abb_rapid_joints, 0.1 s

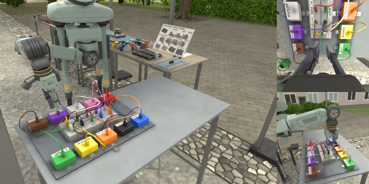R joints 67 110 -81 78 -63 103 86, 721 -209 187, -6 14 -99, 94 35 0, 21. Torso joints 619. Base. Camera 1501 -171 628, -82 34 -46, 37 93 3
MoveAbsJ [67.4,109.9,-81.5,78.4,-63.1,102.8,85.7], vmax, fine, tool0;
g_MoveTo 21.4;
Set_torso [619.0];
Set_base [0.0,0.0,0.0];

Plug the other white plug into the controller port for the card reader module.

MoveAbsJ [66.0,107.7,-82.4,77.2,-62.4,102.1,85.8], vmax, fine, tool0;
g_MoveTo 21.8;
